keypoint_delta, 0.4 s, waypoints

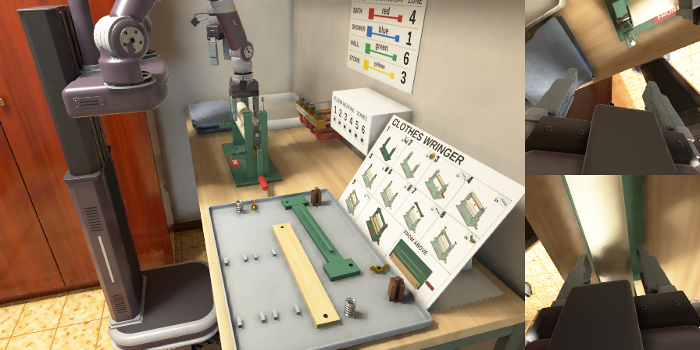R -74 414 1231, 1 100 1, 97 -1 23, 66. L -163 243 1387, 1 100 0, -37 1 -93, 94. Base. Camera 592, -2 47 88, 100 3 0

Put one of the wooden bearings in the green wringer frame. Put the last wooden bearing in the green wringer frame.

R517436482525499512471500488 L513501493502501505499501496 B500500500
